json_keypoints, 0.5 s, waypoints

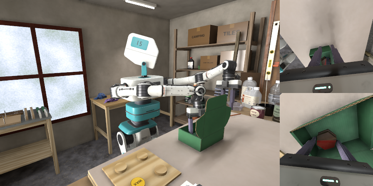R 588 -6 72, 18 -11 -98, 52 85 0, 87. L 610 221 203, 13 -21 -97, 99 -2 14, 38. Base. Camera 1022 -702 502, -80 55 -22, 57 82 -3
{"right": {"points": [566.6, 7.3, 189.6, 560.0, -51.1, 72.1, 615.4, 40.0, 72.1]}, "left": {"points": [593.7, 245.8, 319.1, 638.5, 220.3, 206.9, 581.1, 221.7, 198.6]}, "base": [0.0, 0.0, 0.000]}

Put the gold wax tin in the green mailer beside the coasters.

{"right": {"points": [562.5, -15.9, 263.4, 560.3, -68.8, 145.9, 607.5, 12.1, 146.0]}}
